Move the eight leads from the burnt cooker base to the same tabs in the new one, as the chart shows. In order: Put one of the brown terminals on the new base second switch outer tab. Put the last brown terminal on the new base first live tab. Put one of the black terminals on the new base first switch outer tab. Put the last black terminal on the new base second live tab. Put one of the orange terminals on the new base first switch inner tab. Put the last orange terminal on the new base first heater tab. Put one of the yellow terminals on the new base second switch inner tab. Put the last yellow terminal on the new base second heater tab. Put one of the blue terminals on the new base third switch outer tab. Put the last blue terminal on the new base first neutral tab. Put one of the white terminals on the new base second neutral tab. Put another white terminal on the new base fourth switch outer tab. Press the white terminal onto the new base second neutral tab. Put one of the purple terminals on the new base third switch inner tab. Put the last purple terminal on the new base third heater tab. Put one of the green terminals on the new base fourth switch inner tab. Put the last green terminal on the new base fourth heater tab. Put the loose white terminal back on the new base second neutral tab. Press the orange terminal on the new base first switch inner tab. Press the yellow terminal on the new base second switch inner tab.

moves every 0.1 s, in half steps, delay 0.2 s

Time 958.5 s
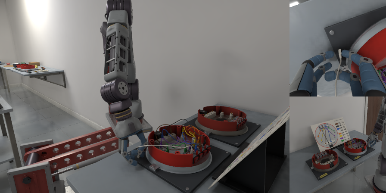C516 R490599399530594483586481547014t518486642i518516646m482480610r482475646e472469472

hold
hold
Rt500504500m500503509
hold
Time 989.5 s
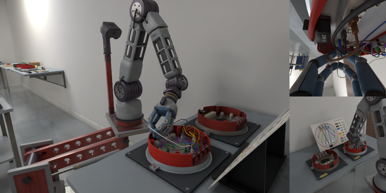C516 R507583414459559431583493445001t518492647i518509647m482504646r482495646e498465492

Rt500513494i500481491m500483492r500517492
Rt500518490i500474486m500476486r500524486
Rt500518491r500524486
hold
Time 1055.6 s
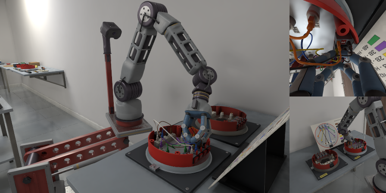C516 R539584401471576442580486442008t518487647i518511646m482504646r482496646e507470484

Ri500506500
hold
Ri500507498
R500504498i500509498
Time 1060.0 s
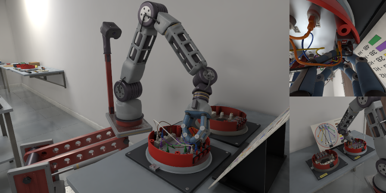C516 R538584401471576442580486442001t519491646i518508647m482505647r482496646e508470484

Rr500542465
hold
hold
R500510498t500536472i500450453m500450450r500549451
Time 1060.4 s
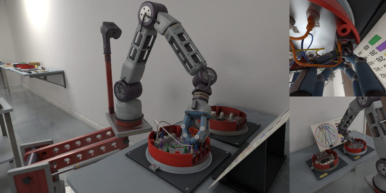C516 R538585400471576442580486441000t518492645i518507646m482505647r482497646e508470484

R500514498t501538470i500449449m500448446r500550447
R497518496
R497522496502500500500r500550447
hold
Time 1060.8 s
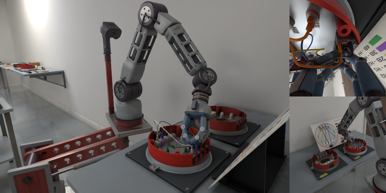C516 R538585400471576442580486441000t518493644i518508646m482505647r482497646e508471483

hold
R502522498
hold
R501524496
R499524494
R499524496
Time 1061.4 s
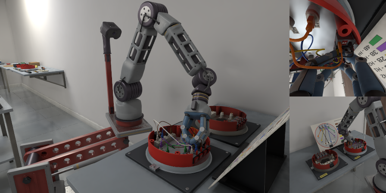C516 R538585400471576442580485441000t518493644i518508646m482506647r482497645e508471483

R502524498
R502526498
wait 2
R500520498
R502514498
R502510498
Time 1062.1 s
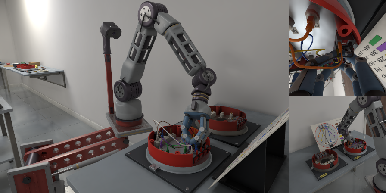C516 R538585400472576442580485441000t518493644i518508646m482506647r482497645e508471483

R502504500
hold
hold
Rt500523486i500460470
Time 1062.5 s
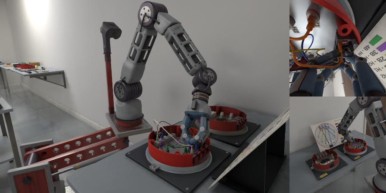C516 R538585400471576442580486441000t519493644i518508646m482505647r482497646e508471483

Rt500489500i500497497
Rt500485499i500512499
Rt500484498i500511498
Rt500493500i500513500
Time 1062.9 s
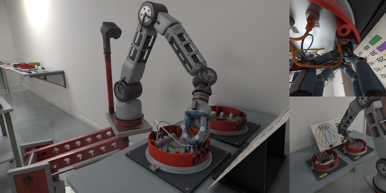C516 R538585400471576442580486441006t519486644i518509645m482505647r482497646e508471483

Rt500504501i500513503
Rt500509501i500511505
Rt500508501i500503505
Ri500497503
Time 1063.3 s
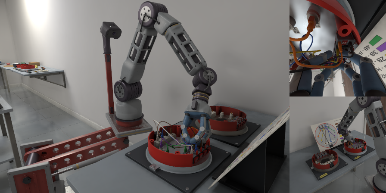C516 R538585401471576442580486441014t519484644i518514643m482506647r482497645e508471484

Ri500493502
Rt500501500i500493502
Ri500496503
Ri500500502
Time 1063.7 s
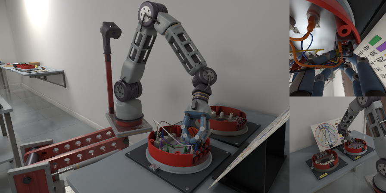C516 R538585401471576442580486441005t519488644i518509647m482505647r482497646e508471483

R500504498i500503499
R500502498i500509498
R500498498i500511498
Ri500511498
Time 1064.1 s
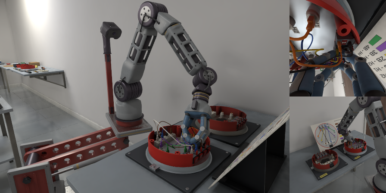C516 R538585401471576443580486441006t519488644i518510647m482505647r482497646e508470484

Ri500510499
hold
Ri500506504
Ri500499504
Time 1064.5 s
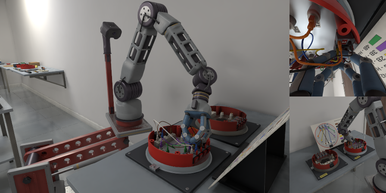C516 R538584401471577443580486441010t519489644i518515643m482505647r482497646e507470484

R500500500i500491502
Ri500489501
Ri500490501
Ri500498501
Ri500502499
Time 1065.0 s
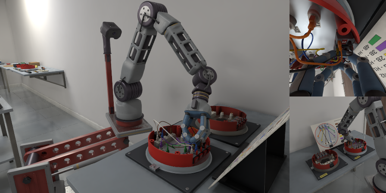C516 R538584401471577443580486441004t519489644i518509647m482505647r482497646e507470484

Ri500507498
R500502498i500511498
R502502498t500499501i500508498
Ri500506499
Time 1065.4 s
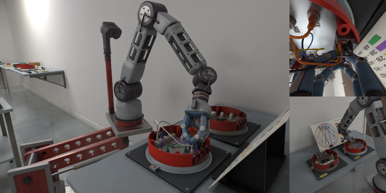C516 R538584401471577443580486441007t519489644i518512647m482505647r482497646e507470484

Ri500504502
Ri500502504
Ri500496503
R500500500i500493502
